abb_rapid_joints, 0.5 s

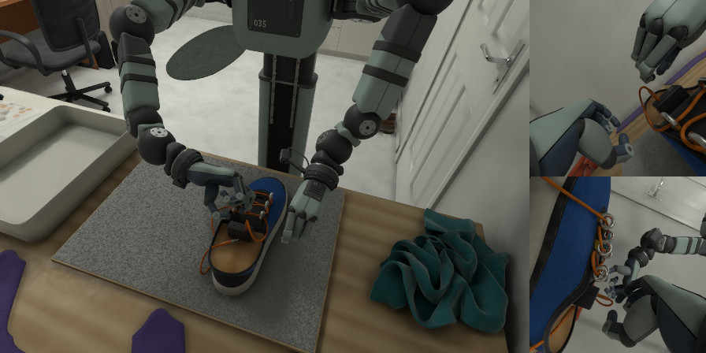R joints 86 12 53 57 -30 -27 -142, 635 88 145, 69 59 -43, -54 81 23, 7, tips 14 25 90, 15 53 91, 6 36 62, -8 34 55. L joints 115 18 9 101 -22 50 -31, 632 181 115, 54 -17 -83, -84 0 -54, 7, tips 15 -25 91, 15 -54 92, 5 -36 62, -8 -34 55. Torso joints 741. Base. Camera 939 224 582, -68 -19 -71, -30 95 3
T_ROB_R: MoveAbsJ [85.7,11.8,53.0,56.9,-29.9,-27.2,-141.6], vmax, fine, tool0;
T_ROB_R: g_MoveTo 6.9;
T_ROB_R: Set_thumb [14.2,25.3,90.2];
T_ROB_R: Set_index [14.9,53.4,91.5];
T_ROB_R: Set_middle [5.7,36.3,62.0];
T_ROB_R: Set_ring [-8.2,34.0,55.1];
T_ROB_L: MoveAbsJ [114.6,18.3,9.3,100.9,-21.6,49.6,-30.5], vmax, fine, tool0;
T_ROB_L: g_MoveTo 7.1;
T_ROB_L: Set_thumb [14.8,-25.2,90.6];
T_ROB_L: Set_index [14.6,-53.5,91.8];
T_ROB_L: Set_middle [5.4,-36.4,62.1];
T_ROB_L: Set_ring [-8.1,-33.7,55.2];
Set_torso [740.7];
Set_base [0.0,0.0,0.0];

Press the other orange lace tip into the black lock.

T_ROB_R: MoveAbsJ [86.7,13.2,55.4,60.2,-25.3,-23.6,-132.7], vmax, fine, tool0;
T_ROB_R: g_MoveTo 7.1;
T_ROB_R: Set_thumb [14.3,25.4,90.2];
T_ROB_R: Set_index [14.8,52.6,91.4];
T_ROB_R: Set_middle [5.7,36.3,62.1];
T_ROB_R: Set_ring [-8.2,34.0,54.8];
T_ROB_L: g_MoveTo 6.9;
T_ROB_L: Set_thumb [14.7,-25.1,90.6];
T_ROB_L: Set_index [15.4,-53.9,91.7];
T_ROB_L: Set_middle [5.4,-36.4,62.3];
T_ROB_L: Set_ring [-8.1,-33.7,54.9];
Set_base [0.1,0.0,0.0];
